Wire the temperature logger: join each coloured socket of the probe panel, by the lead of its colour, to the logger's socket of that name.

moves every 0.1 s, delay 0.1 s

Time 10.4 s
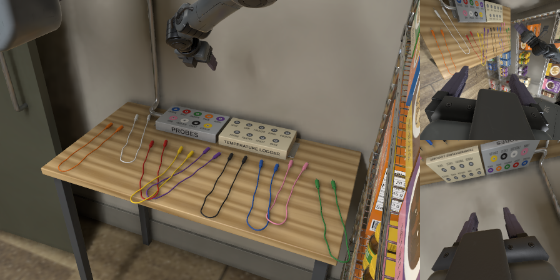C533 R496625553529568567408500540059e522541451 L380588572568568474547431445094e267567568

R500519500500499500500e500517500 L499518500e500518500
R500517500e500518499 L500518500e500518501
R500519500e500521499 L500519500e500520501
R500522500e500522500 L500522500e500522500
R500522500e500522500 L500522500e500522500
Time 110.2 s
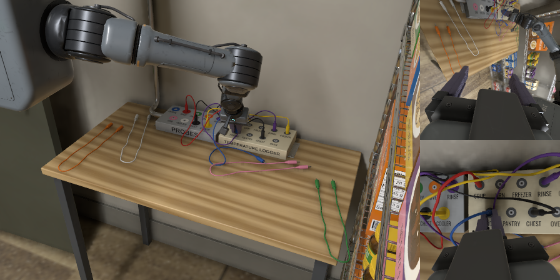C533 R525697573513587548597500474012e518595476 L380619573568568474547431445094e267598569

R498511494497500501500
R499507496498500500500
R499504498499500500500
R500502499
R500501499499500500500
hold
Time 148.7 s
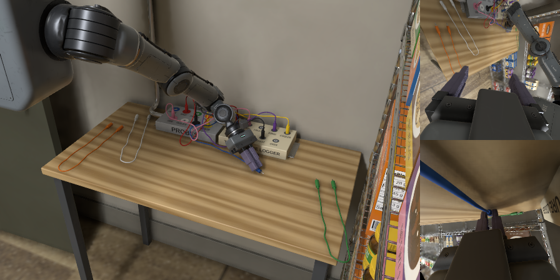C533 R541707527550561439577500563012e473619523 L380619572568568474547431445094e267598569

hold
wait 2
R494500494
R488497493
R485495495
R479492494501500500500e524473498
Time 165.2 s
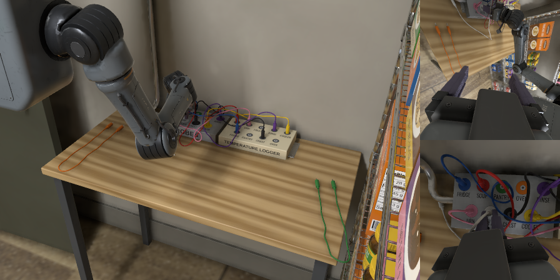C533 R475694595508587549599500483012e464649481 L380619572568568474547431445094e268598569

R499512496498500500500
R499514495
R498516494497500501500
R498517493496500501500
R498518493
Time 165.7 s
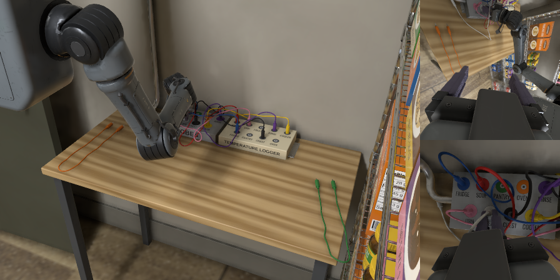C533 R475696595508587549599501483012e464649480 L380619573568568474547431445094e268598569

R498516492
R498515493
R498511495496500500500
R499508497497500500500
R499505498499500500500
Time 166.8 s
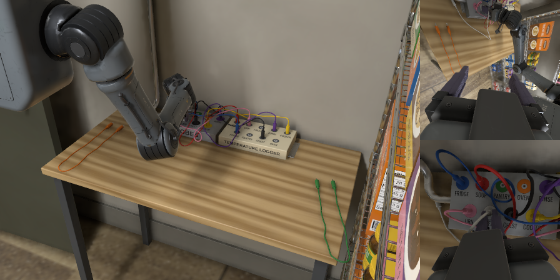C533 R475697595509587549599500483012e465649480 L380619572568568474547431445094e268598569

hold
hold
hold
R499500500
Re494502501
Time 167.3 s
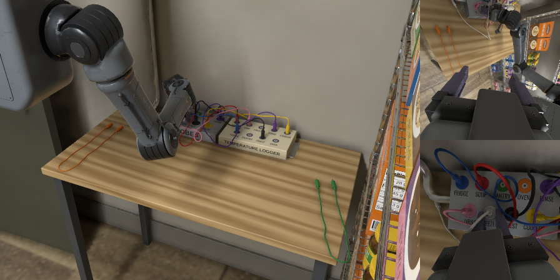C533 R475697595509587549599500483026e465649480 L380619572568568474548431445094e268598569

Re482506501
R500500500e472508501
Re469507502
R500500500500500500500e470505502
Re472504503
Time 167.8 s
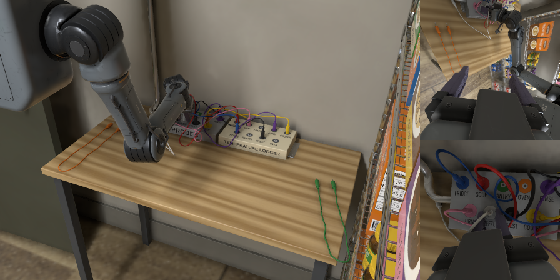C533 R475697595508587549599500483026e451652481 L380619572568568474547431445094e268598569

Re473503504
Re474501505
R500499499500500500474e476500506
R499491494e483501500
R498480488e491502493
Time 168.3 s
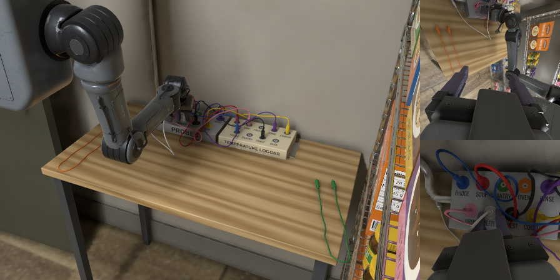C533 R475696595507587549599501483026e437653483 L380619572568568474548431445094e268598569

R498468482e492502488
R497459478500499499500e490502488
R495454475500495497500
R495452474501489494500
R493457478502478486500
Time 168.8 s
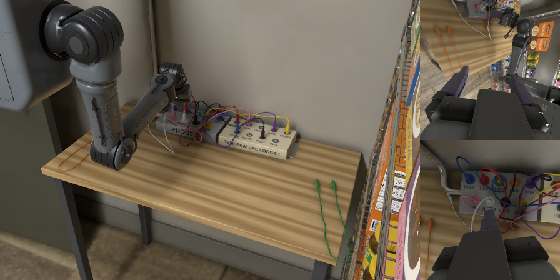C533 R473676583508586550599497489000e430654477 L380619572568568474547431445094e268598569

R488466485502467479500
R480476496503463475500
R473485505503462473510
R469492511503463472509
R467497516504464472517e559502479
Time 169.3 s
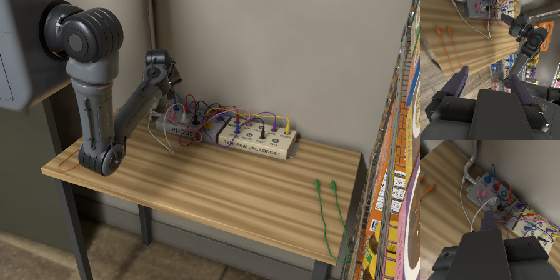C533 R462661580510580560577456546000e435655469 L380619572568568474548431445094e268598569

R466501519504464471500e576494486
R465505520503465470526e586483501
R468511521503467469500e582474515
R473516523503468469521
R480522523503469468500
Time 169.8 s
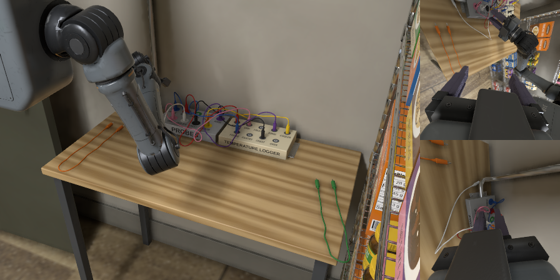C533 R444664590510570571501429570033e477644473 L380619572568568474547431445094e268598569

R488527524503469467509
R494531524503470466500e526471536
R495532523504471465509e513477535
R496532522504472463500
R497531522504473462500
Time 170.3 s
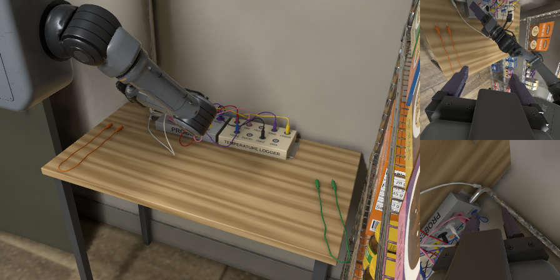C533 R438679602509559580424452544054e491629493 L380619572568568474548431445094e268598569

R496529520503477466500
R496525516503481471500
R497521512502487480500
R499518510501494490500
R499511506500498496500
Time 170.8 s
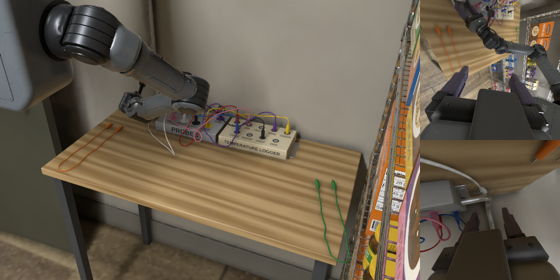C533 R436694612509550586401498511054e485626506 L380619572568568474548431445094e268598569

R499504502
hold
hold
R500500500500500500466
hold
hold
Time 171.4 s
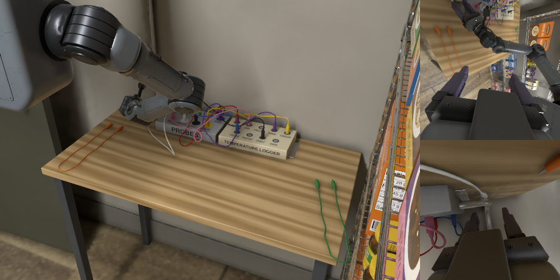C533 R436696613509550586401500510054e484627506 L380619572568568474547431445094e268598569

hold
hold
hold
hold
R503503498500499500500
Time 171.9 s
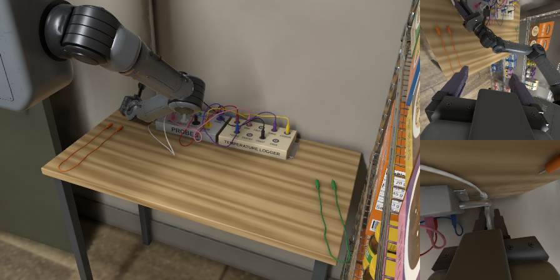C533 R436695613509550586401500510020e484627506 L380619572568568474547431445094e268598569

R506508496500497500500
R506515496500496500500
R504519497500496500500
R501519498
R500516499500499500500
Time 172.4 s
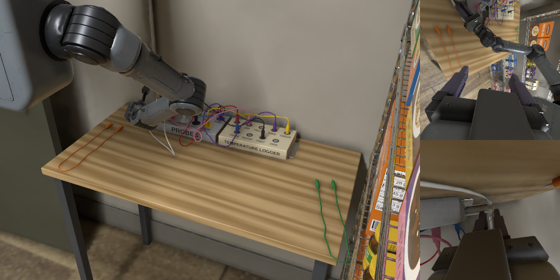C533 R438702611504550587400500505020e484628505 L380619572568568474548431445094e268598569

R500511500
R501507500
hold
hold
R499500500500500500480
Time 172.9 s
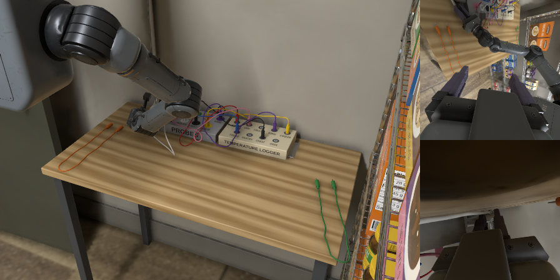C533 R438707611504550587400500504020e482629505 L380619572568568474547431445094e268598569

hold
R500500500
hold
hold
hold
hold
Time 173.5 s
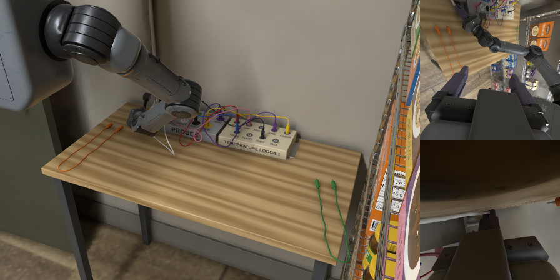C533 R438707611504550587400500504003e482629505 L380619572568568474547431445094e268598569

hold
R497499495
R493498490
R490499484
R488499482
R488500481
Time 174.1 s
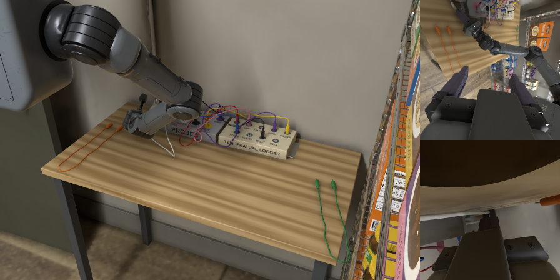C533 R434706605504550587400500504003e483630503 L380619572568568474547431445094e268598569

R488501483
R491501486
R493501491500500500523
R497501495
hold
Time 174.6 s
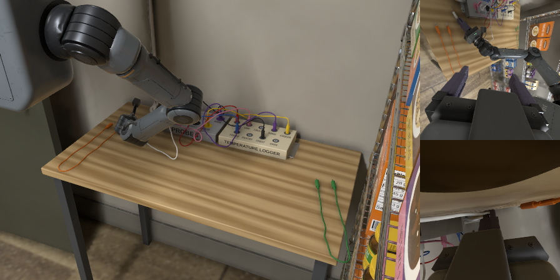C533 R430706598504550587400500504003e483632501 L380619572568568474547431445094e268598569

R500500500
hold
hold
R500499500500500500514
R500492502
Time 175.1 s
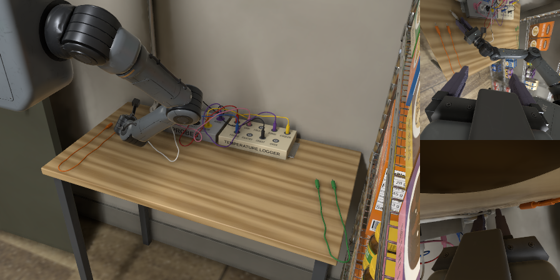C533 R430706598504550587400500504039e483632501 L380619572568568474547431445094e268598569

R501485505500500500525
R501482513
R502483518
R500489513
hold
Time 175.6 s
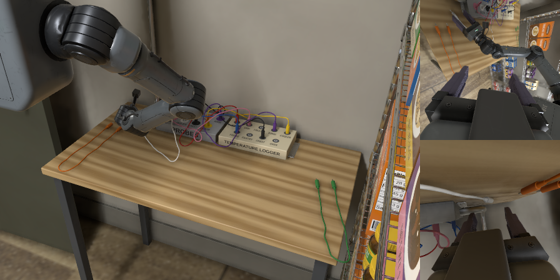C533 R430698604504550587400500504064e485629503 L380619572568568474547431445094e268598569

hold
R500500500
R500500501500499500460
R500501502500494500460
R500504503500488500460
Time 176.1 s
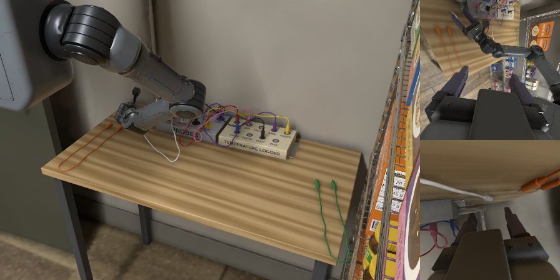C533 R430699605500550587400500500064e486628503 L380619572568568474548431445094e268598569

R500507503500482500500
R498510502500480500467
R500513501500486500500
R499516500500493501500
R498513500500497501500
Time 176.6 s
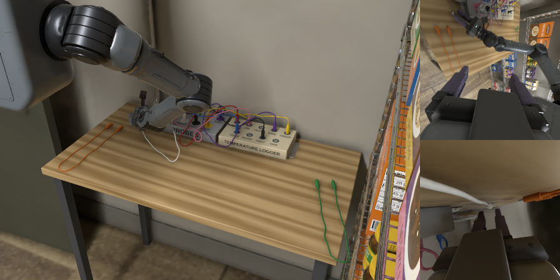C533 R430705606478550584403500474024e489625504 L380619572568568474547431445094e268598569

R499508500500499500476
hold
R501502500
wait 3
R502490499498502502500
R504476499497505505500
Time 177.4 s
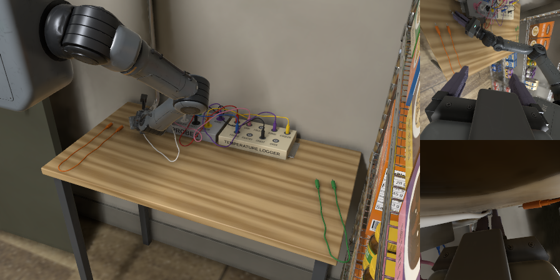C533 R430706606477550583404499474011e489625503 L380619572568568474548431445094e268598569

R506462499494509511500
R507454499492514518500
R508447498490518522500e523481488
R510442497489521524500
R518441497489522525500
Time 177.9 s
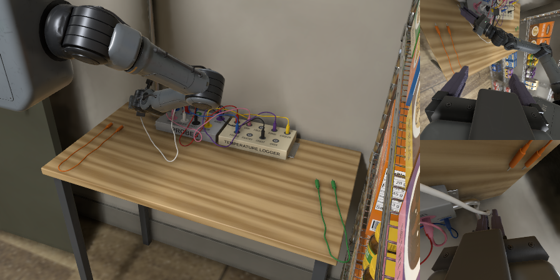C533 R433682604481555581405468500011e501616497 L380619572568568474547431445094e268598568

R527447494489523526500
R540458491489524526500
R550470489489525526500
R558483487489526526500e518482475
R561493486490527526500e516483474
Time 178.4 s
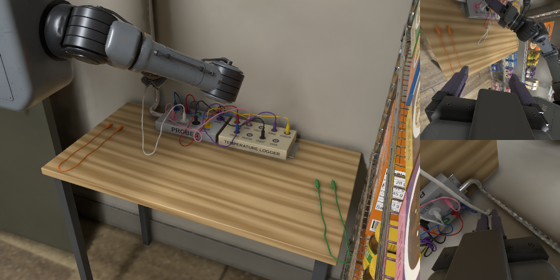C533 R453659600488564576442434547011e511607485 L380619572568568474547431445094e268598568

R563497487491528525500
R563498487491528525500
R562498487491528525500
R562498487492529524500
R562498487492530523500
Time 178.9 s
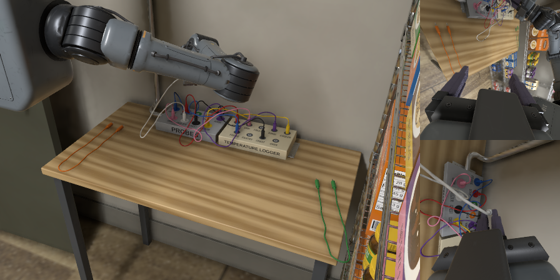C533 R488657593494572569509432573011e517600473 L380619572568568474547431445094e268598569

R562499488492530522500
R563498488493530522500
R563498488494530521500
R562500487494531520500e502493502
R560504488494531520500e501494507
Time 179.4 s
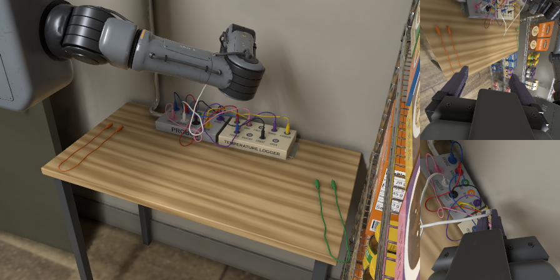C533 R523656586499580560571458556011e518596470 L380619572568568474547431445094e268598569

R557516489494532519500
R550530490495532519500
R534545494495532518500
R520556496495530516500
R508554499497519509500
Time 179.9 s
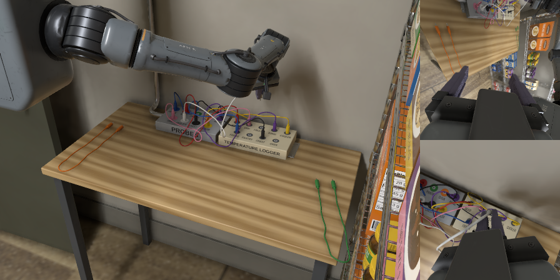C533 R548671581502586551600495505011e515601481 L380619572568568474547431445094e268598569

R502547500499507503500
R500536500
R499525500500500499500
R499513500
R500504500
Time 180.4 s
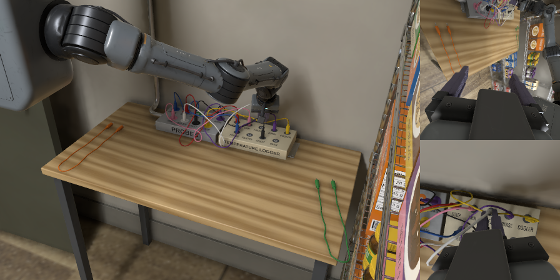C533 R549692581503587549600500493011e510608486 L380619572568568474548431445094e268598569

hold
hold
R500501500
R500502500
R499504500
R499505500
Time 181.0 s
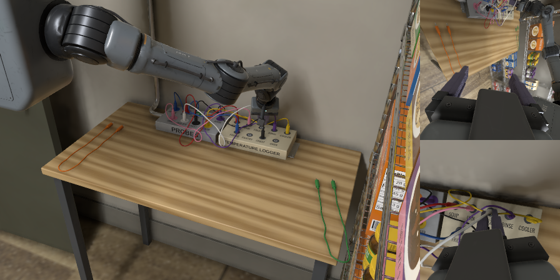C533 R550693581503587549600500493011e510608486 L380619572568568474547431445094e268598569

R500506499
R500505499499500500500
R500504499
hold
hold
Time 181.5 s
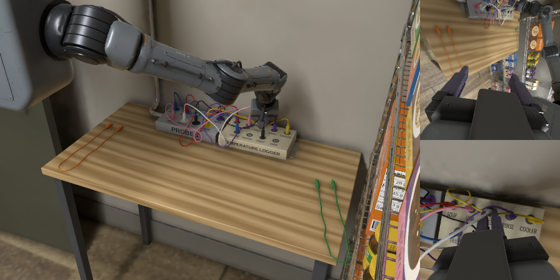C533 R549694580503587549600500493011e509609487 L380619572568568474547431445094e268598569

R499507498
R499512496498500500500
R499514495
R499514494497500500500
R499516493496501500500
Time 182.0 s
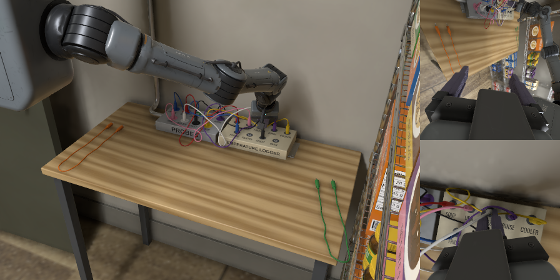C533 R549696580502587549600501494011e509609488 L380619572568568474547431445094e268598568

R499518492
hold
hold
R499511494
R499507496498501499500
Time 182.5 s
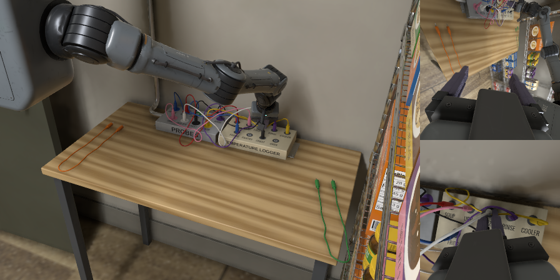C533 R550697581503587549600501493011e508609489 L380619573568568474547431445094e268598568

R499504497
R499502499499500500500
hold
hold
R499501499500500500510
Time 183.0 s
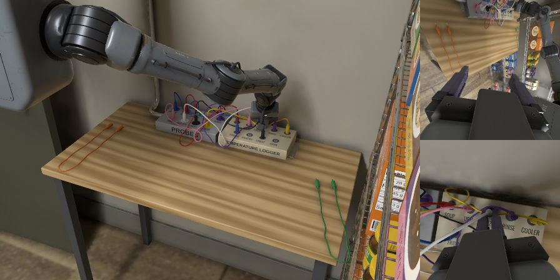C533 R550697581503587549600500493011e508610489 L380619572568568474547431445094e268598569

R499501499500500500508
hold
R499502499499500500500
hold
hold
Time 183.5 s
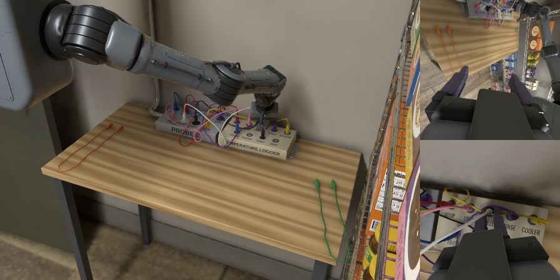C533 R549697580503587549600500493020e508610489 L380619572568568474547431445094e268598569

R501499500
R501497500
R500495501
hold
hold
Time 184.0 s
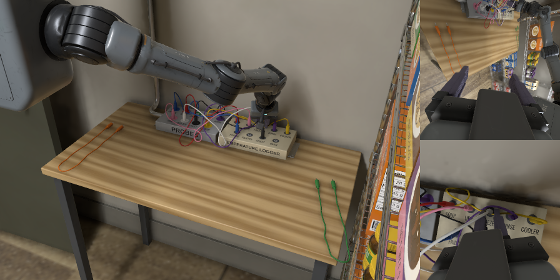C533 R549696581503587549600500493019e509609488 L380619572568568474547431445094e268598569

R500500500501500500481
hold
R500500500500500500500
R500500500
hold
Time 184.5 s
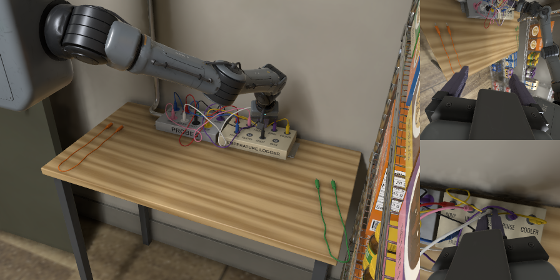C533 R549696581503587549600500493011e509609488 L380619572568568474547431445094e268598569

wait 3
R500497500
R500493500
R500487500
R500479501
R500472500
R500469499
